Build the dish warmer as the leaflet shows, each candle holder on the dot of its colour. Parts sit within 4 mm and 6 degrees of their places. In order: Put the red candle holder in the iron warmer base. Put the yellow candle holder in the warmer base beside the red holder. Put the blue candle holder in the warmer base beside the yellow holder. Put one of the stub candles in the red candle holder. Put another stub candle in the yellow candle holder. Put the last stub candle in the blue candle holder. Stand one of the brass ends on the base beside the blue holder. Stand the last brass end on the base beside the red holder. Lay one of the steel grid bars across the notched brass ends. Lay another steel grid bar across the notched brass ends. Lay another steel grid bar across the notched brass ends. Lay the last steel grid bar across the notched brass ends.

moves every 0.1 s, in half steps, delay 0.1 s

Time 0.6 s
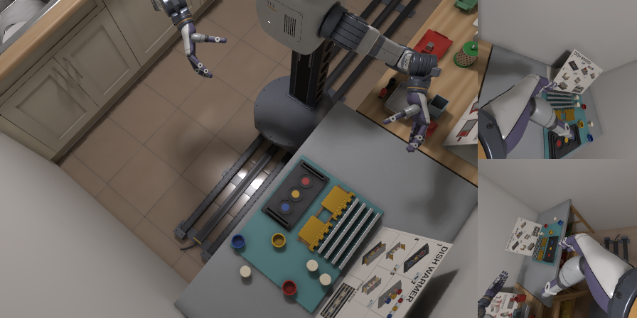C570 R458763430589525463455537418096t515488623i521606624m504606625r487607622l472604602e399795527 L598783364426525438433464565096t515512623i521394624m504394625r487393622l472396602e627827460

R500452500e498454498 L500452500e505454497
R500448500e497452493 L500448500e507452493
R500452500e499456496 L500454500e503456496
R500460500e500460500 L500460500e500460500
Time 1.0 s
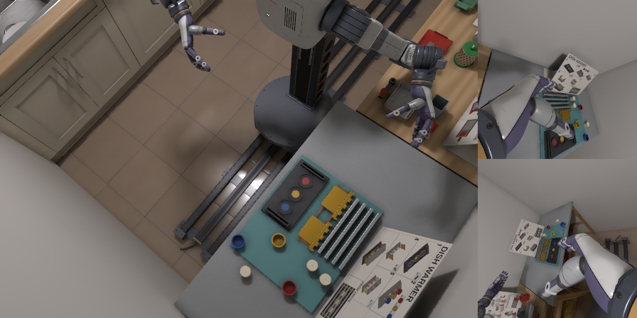C570 R458753430589526463455536418096t515488623i521606624m504606625r487607622l472604602e399785526 L598772364426525438433464565096t515512623i521394624m504394625r487393622l472396602e628817459

R500462500e500460500 L500460500e500460500
R500462500e500462502 L500460500e500462500
R500460500e500460500 L500460500e500460500
R500462500e500462502 L500462500e498462502
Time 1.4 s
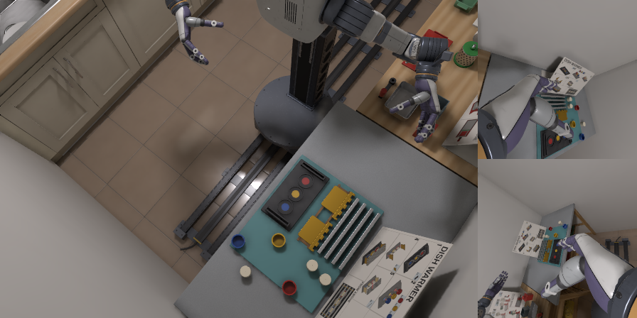C570 R458744430589525463455536418096t515488623i521606624m504606625r487607622l472604602e399776526 L598763364426525438433464565096t515512623i521394624m504394625r487393622l472396602e628808459

R500460500e500460500 L500460500e498460500
R500458500e500460500 L500458500e500460500
R500460500e500460502 L500460500e500460502
R500460500e500460502 L500462500e500460502
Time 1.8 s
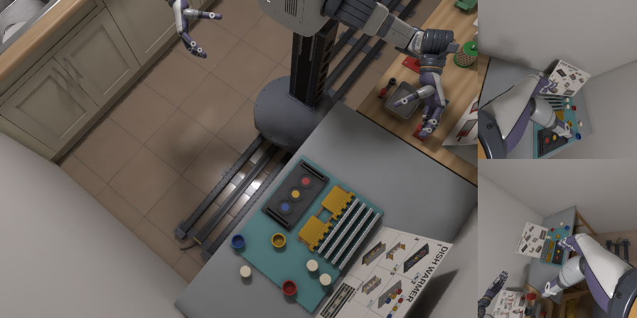C570 R458735430589525463455536418096t515488623i521606624m504606625r487607622l472604602e399767526 L598754364426525438433464565096t515512623i521394624m504394625r487393622l472396602e628799459

R500462500e500462500 L500462500e500462500
R500462500e500462500 L500460500e500462498
R500462500e500462500 L500462500e498462500
R500462500e500462502 L500462500e498462502
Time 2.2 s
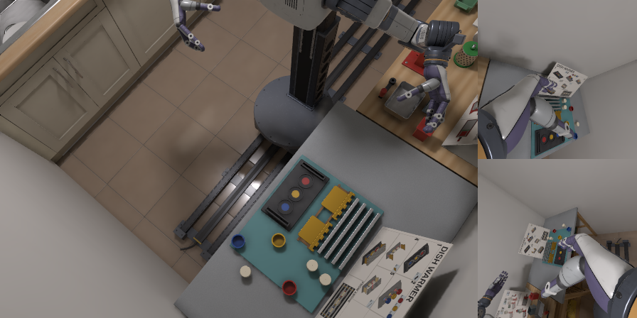C570 R458727430589525463455537418096t515488623i521606624m504606625r487607622l472604602e399760526 L598747364426525438433464565096t515512623i521394624m504394625r487393622l472396602e628793459

R500460500e500460502 L500460500e500460502
R500462500e500460502 L500460500e500460502
R500462500e502462502 L500462500e497460504
R500470500e503464507 L500470500e491466509
